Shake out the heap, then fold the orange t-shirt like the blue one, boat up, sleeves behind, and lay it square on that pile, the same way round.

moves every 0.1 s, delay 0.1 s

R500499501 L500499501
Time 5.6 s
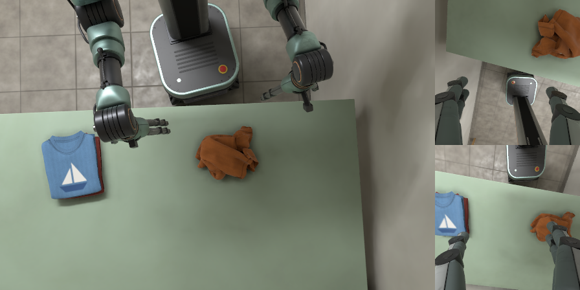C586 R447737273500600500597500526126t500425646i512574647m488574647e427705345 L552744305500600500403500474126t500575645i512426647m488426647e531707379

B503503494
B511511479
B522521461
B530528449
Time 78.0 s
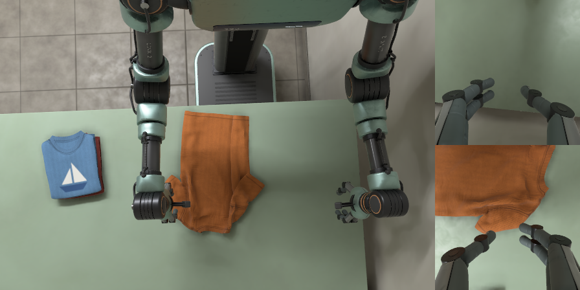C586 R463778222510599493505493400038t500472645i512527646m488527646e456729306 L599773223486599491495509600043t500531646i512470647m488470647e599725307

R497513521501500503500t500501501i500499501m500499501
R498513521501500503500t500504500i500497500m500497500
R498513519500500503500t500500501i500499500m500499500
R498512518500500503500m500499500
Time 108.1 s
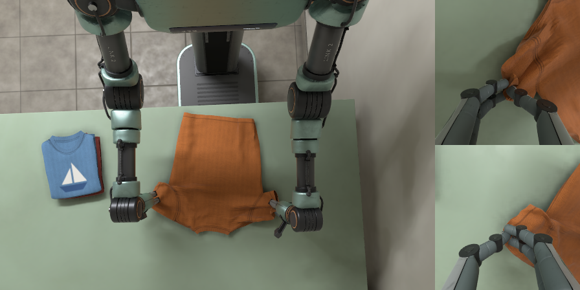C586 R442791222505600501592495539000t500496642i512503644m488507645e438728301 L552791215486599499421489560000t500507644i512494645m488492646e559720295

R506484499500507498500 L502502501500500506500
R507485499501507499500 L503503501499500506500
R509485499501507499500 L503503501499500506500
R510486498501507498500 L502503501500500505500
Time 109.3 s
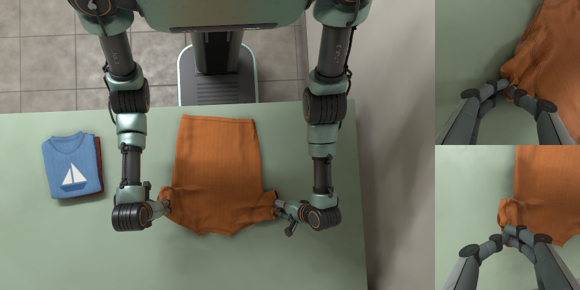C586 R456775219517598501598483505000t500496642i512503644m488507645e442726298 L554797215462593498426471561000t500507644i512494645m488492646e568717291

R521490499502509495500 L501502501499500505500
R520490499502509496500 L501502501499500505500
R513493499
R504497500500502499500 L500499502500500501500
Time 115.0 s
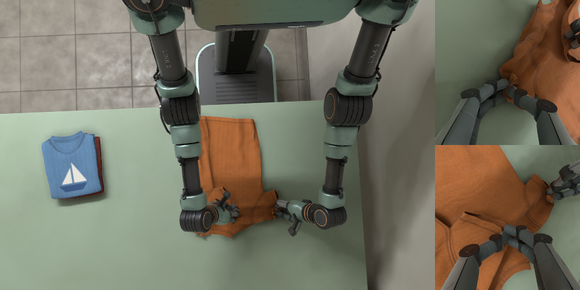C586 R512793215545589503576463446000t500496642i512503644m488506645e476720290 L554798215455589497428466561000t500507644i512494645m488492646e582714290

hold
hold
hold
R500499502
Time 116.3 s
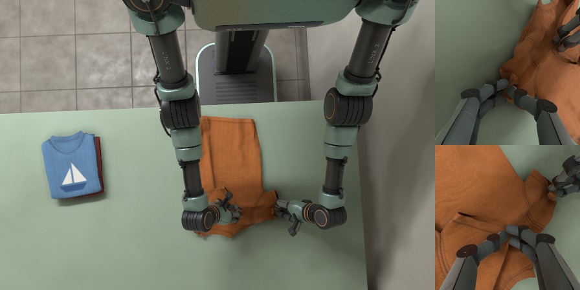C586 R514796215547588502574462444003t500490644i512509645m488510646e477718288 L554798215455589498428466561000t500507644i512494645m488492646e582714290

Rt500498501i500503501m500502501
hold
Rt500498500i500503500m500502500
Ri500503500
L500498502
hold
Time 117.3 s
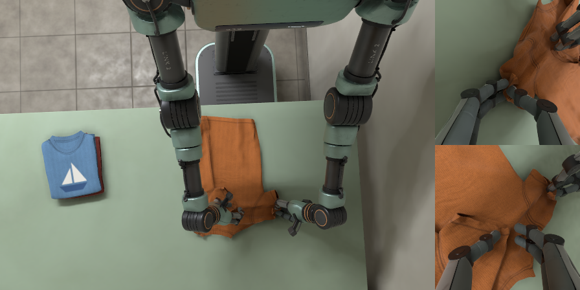C586 R514796214547588502574463443023t500479646i512520647m488520647e477718288 L554798215455589497428466561000t500507644i512494645m488492646e582715290

R497481504501502501500t500498500i500502500m500502500 L500496502500500502500
R496479504501502500500 L500495502500500502500
R495479505501503501500 L499493502500500502500
R493480505503506502500 L498491502500500502500
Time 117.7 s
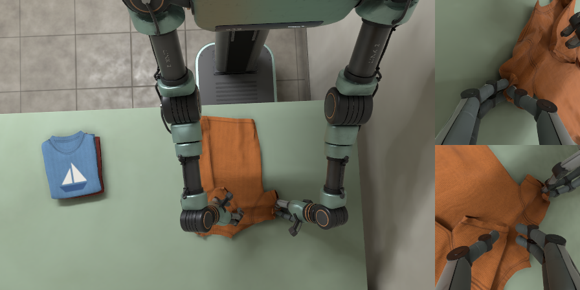C586 R513789215546589502572464441027t500477646i512522647m488522647e477721292 L554797215453588498429464561000t500507644i512494645m488492646e582715290

R493482505504509502500 L497490502500500502500
R492483505505510503500 L497488503500500502500
R491483506505510503500 L497487502500500502500
R489483507505511503500 L497486502500500502500
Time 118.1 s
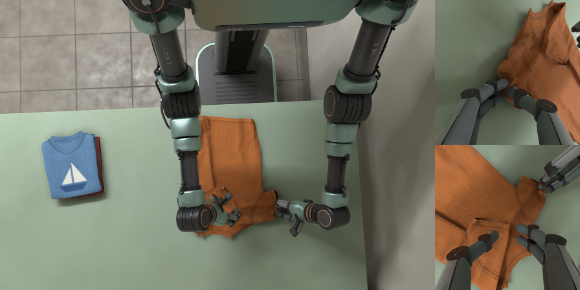C586 R510782217543590501567469432028t500477646i512522647m488522647e476723296 L553794215451587498430462561000t500507644i512494645m488492646e582717292

R487483507505511503500 L496486502500500502500
R486483507505511503500 L496485502500500502500
R487485507504509503500 L496485502500500502500
R492490505503506502500 L497490502
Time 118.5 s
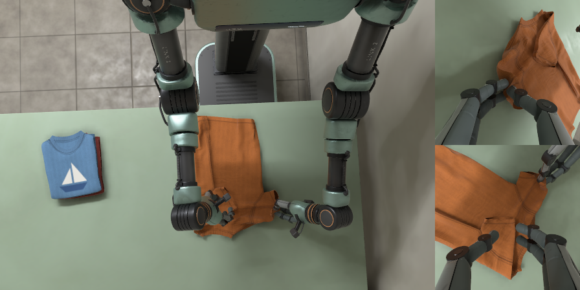C586 R504775220539592501555478419028t500477646i512522647m488522647e475725298 L551788215448586498431460561000t500507644i512494645m488492646e582718294

L499496502500500501500
R500499501
hold
hold
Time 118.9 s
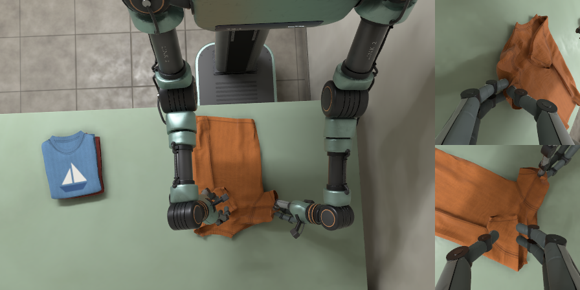C586 R502772221537593502551481416028t500477646i512522647m488522647e474725299 L551785216447585498432459561000t500507644i512494645m488492646e582719295

hold
L502499501 B500499500
L504499502 B500497499
L506499502 B501496498
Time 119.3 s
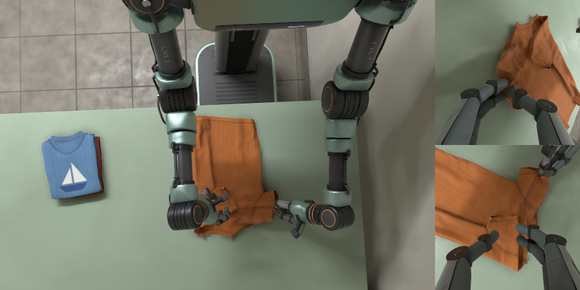C586 R502772221537593502551481416028t500477646i512522647m488522647e474725299 L551786215447585497432459561000t500507644i512494645m488492646e582719295

L507499503500499500500 B501494497
L509499503 B501493497
L511499503 B501491497
L513498503 B501491496
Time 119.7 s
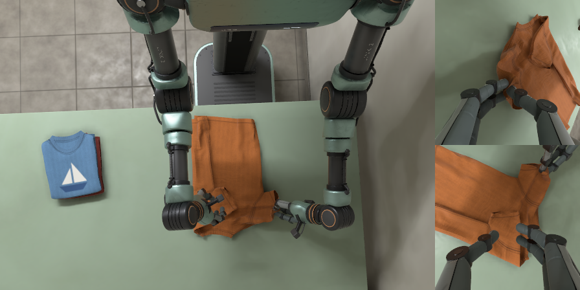C586 R498772220537593502550481415028t500477646i512522647m488522647e471725299 L551786215447585497432459561000t500507644i512494645m488492646e581720295

L515499504500499500500 B501489496
L517499504 B501488495
L518499505500499500500 B501487495
L519498504499499499500 B502487494
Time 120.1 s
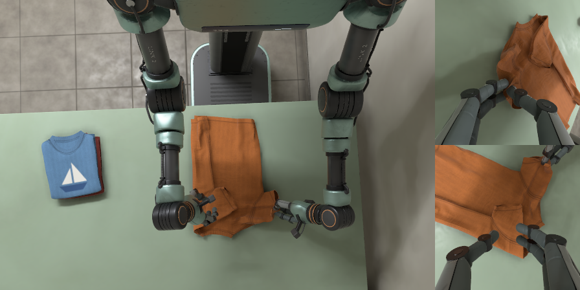C586 R492772220537593501549481415028t500477646i512522647m488522647e466725299 L551786215447585498432459561000t500507644i512494645m488492645e579721296

L520499505500498500500 B502485494
L521499504 B502485494
L522499505500499500500 B502484493
L523499505 B502483493
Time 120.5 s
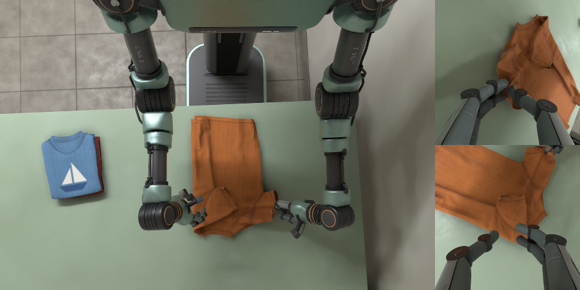C586 R483772219537593500547481414028t500477646i512522647m488522647e459725299 L551785215447585497432459561000t500507644i512494645m488492645e578722296

L523499505500499500500 B502483493
L524499505500498500500 B501483493
L523499505 B502483493
L523499505500499500500 B502483493
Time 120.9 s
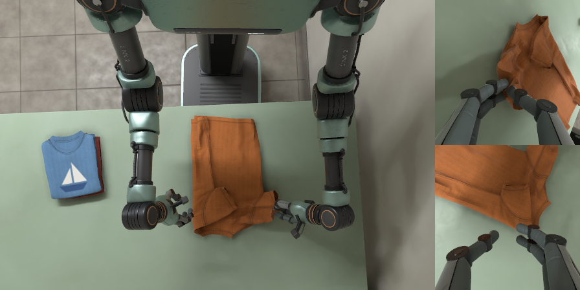C586 R473772219537593500546481413028t500477646i512522647m488522647e451725299 L551786215447585497432459561000t500507644i512494645m488492645e576723296

L523498505500499500500 B502483493
L522499505500498500500 B501484493
L522499505 B502484494
L521499505500499500500 B502485494
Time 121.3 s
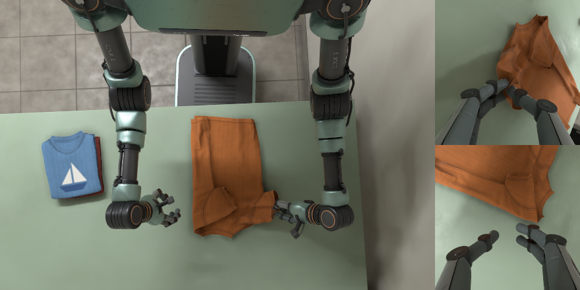C586 R463772219537593499544481412028t500477646i512522647m488522647e442725299 L551786215447585497432459561000t500507644i512494645m488492645e573723296

L521499504500499500500 B502486494
L518499504500499500500 B501487494
L518499504 B501487495
L515499504500499500500 B501488495
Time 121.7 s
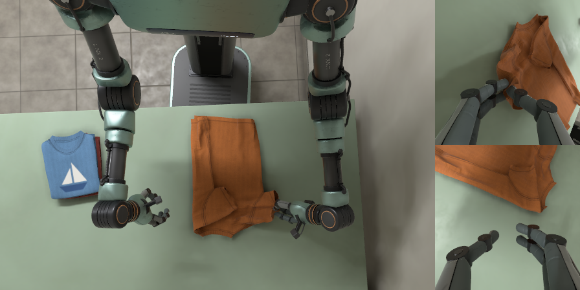C586 R454772219537593498542481411028t500477646i512522647m488522647e435725300 L551786215447585498432459561000t500507644i512494645m488492645e572722295

L514499504 B502490496
L512499503500499500500 B501491496
L511499502 B501492497
L510499502 B501493497
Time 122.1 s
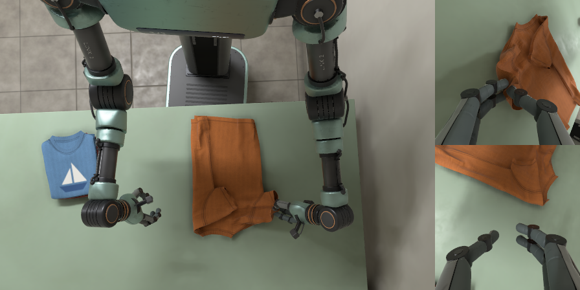C586 R449772219537593498541481411028t500477646i512522647m488522647e430725300 L550785215447585498432459561000t500507644i512494645m488492645e570721295

L506498503 B501495498
L504499502500499500500 B500497498
L503499502 B500498499
hold
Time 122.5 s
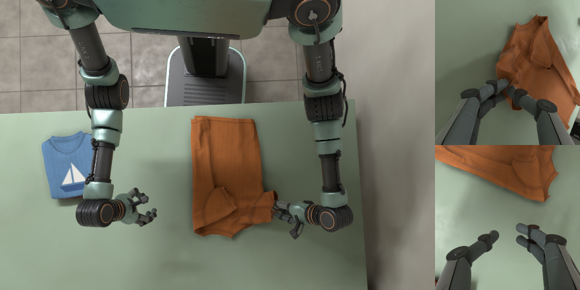C586 R446772219537593498541481411028t500477646i512522647m488522647e427725301 L550785215447585498432459561000t500507644i512494645m488492645e569721294

hold
hold
hold
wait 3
L493492501500500498500
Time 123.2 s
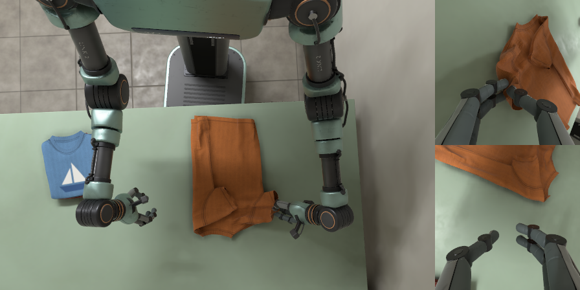C586 R445772219537593498541481411028t500477646i512522647m488522647e427725301 L550785215447585498432459561000t500507644i512494645m488492645e569721294

L487486501500499497500
L483484501500499496500
L483485501501499496500
L482487500501499496500
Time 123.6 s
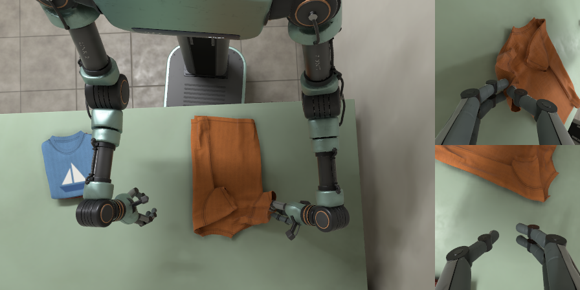C586 R446772219537593498541481411028t500477646i512522647m488522647e427725301 L546781215450587497430462560000t500507644i512494645m488492645e567723296

L483489500500500496500
L482490501500500497500
L481491501501500497500
L481492501500499497500
